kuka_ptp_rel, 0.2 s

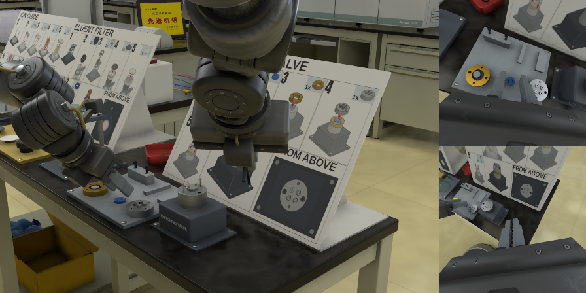R joints 81 52 -107 105 -22 -11 -96, 587 -214 178, 47 53 -71, 76 -65 0, 3. L joints 39 17 -72 95 -46 -89 -49, 532 106 39, 64 20 -74, 30 -95 0, 30. Torso joints 835. Base. Camera 194 -764 423, 51 80 -32, 84 -54 0

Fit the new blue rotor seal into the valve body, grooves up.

R: PTP_REL {A1 0.01, A2 0.00, A3 0.00, A4 0.05, A5 -0.01, A6 -0.05, A7 0.02}
R: GRIP(0.1)
L: PTP_REL {A1 1.52, A2 -0.08, A3 -3.76, A4 -1.69, A5 1.46, A6 1.49, A7 2.10}
